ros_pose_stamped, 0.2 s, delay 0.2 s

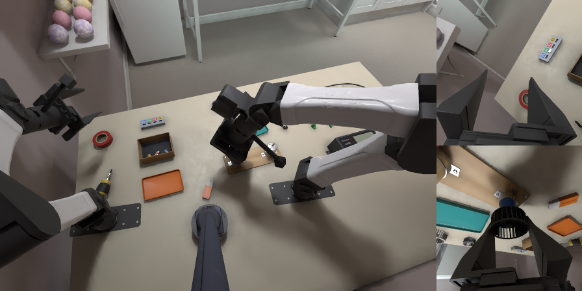R 184 -113 75, 19 28 -94, -82 57 0, 59. L 361 303 175, 70 -31 -64, -70 -44 -56, 75. Camera -94 -10 628, 49 -7 -87, -15 -99 0
right_pose: {position: {x: 0.1839, y: -0.1131, z: 0.0748}, orientation: {x: -0.456, y: 0.873, z: 0.081, w: 0.153}}
right_gripper: {position: 0.0585}
left_pose: {position: {x: 0.3615, y: 0.3026, z: 0.1751}, orientation: {x: -0.739, y: 0.523, z: -0.415, w: 0.086}}
left_gripper: {position: 0.0750}

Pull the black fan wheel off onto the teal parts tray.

right_pose: {position: {x: 0.1841, y: -0.1128, z: 0.0774}, orientation: {x: -0.457, y: 0.876, z: 0.072, w: 0.138}}
right_gripper: {position: 0.0485}
